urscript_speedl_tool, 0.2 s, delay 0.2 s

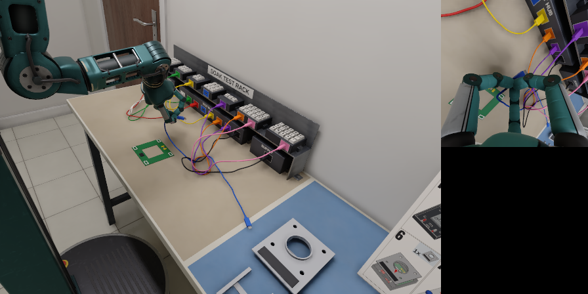R -104 460 756, 42 88 23, 82 -25 -52, 0, tips 0 -10 136, 5 3 135, -9 5 135. Base. Camera 554, 6 60 80, 100 -9 0

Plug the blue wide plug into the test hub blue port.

speedl(in_tool([0.148, -0.068, 0.155, 0.05, 0.33, -0.32]), a=5)
rq_move(255)
set_thumb([0.000, 0.000, 0.000])
set_index([0.000, 0.000, 0.000])
set_middle([0.000, 0.000, 0.000])
set_base([0.000, 0.000, 0.00])
